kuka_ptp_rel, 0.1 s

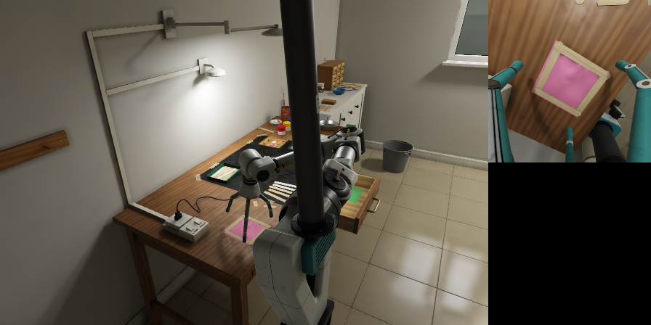R joints 121 87 -125 142 76 -79 -120, 422 -362 802, 10 -1 -99, -99 7 -10, 175, tips 0 -107 193, 92 53 193, -93 54 193. Torso joints 253. Base. Camera -169 504 1612, 51 -73 -45, -83 -55 -4

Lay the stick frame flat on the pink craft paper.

PTP_REL {A1 1.35, A2 -0.02, A3 2.36, A4 0.02, A5 2.99, A6 -2.21, A7 -0.24}
